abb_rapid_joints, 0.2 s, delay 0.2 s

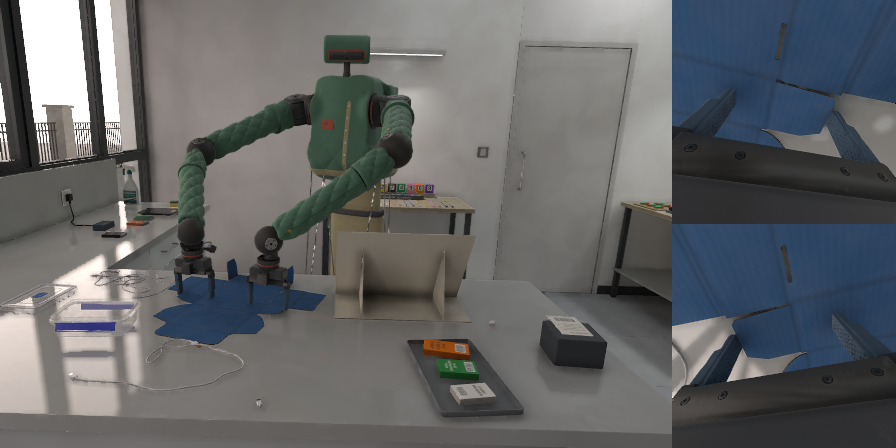R joints 70 24 -101 60 84 -64 32, 929 -159 22, -1 3 -100, -13 99 3, 110. L joints 77 20 -116 66 92 -56 56, 893 101 22, 0 -3 -100, -13 99 -3, 110. Torso joints 908. Base. Camera 2007 823 590, -89 -39 -23, -41 91 2
T_ROB_R: MoveAbsJ [70.2,23.6,-100.9,60.2,83.9,-63.5,32.0], vmax, fine, tool0;
T_ROB_R: g_MoveTo 110.0;
T_ROB_L: MoveAbsJ [77.4,20.3,-115.9,66.3,91.5,-55.9,55.9], vmax, fine, tool0;
T_ROB_L: g_MoveTo 110.0;
Set_torso [908.3];
Set_base [0.0,0.0,0.0];

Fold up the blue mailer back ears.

T_ROB_R: MoveAbsJ [72.6,24.0,-101.3,63.9,84.8,-65.0,34.7], vmax, fine, tool0;
T_ROB_R: g_MoveTo 109.8;
T_ROB_L: MoveAbsJ [80.0,19.9,-115.9,68.4,92.8,-57.1,57.3], vmax, fine, tool0;
